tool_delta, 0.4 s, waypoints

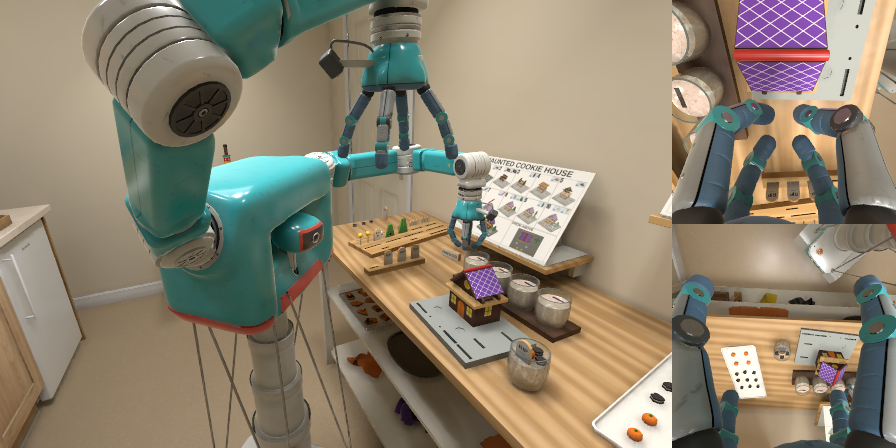R 75 67 472, 0 100 0, 35 0 94, 126, tips 0 -73 123, 72 0 123, 0 72 123, -72 0 123. L 340 387 885, 1 100 -1, -46 -1 -89, 25, tips 0 19 123, 19 0 123, 0 -19 123, -19 0 123. Base. Camera 598, -2 33 94, 100 5 0

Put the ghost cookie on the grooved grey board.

R500500500 L392400520500500493501t500500500i500500500m500500500r500500500 B500500500
